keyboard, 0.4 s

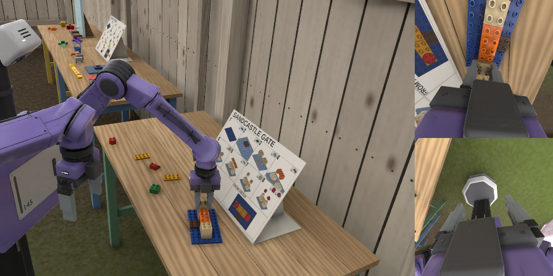R -254 540 689, 0 100 0, -28 0 -96, 94. L 32 759 981, 0 100 0, -99 0 -13, 30. Base. Camera 1551, 3 46 89, 100 -6 0

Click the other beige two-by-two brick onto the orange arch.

L> f3 x30
